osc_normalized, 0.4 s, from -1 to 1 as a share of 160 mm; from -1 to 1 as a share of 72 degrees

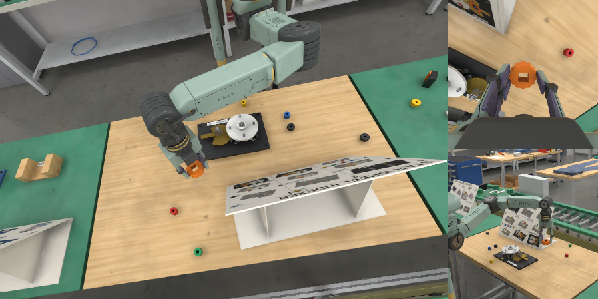R 727 -274 116, 1 0 -100, 51 -86 0, 49. Base. Camera 1009 -139 674, -50 -6 -86, 13 98 -14

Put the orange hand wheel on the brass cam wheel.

[-0.510, 0.263, 0.022, -0.003, -0.002, 0.438, 0.33, 0.000, 0.000, 0.000]
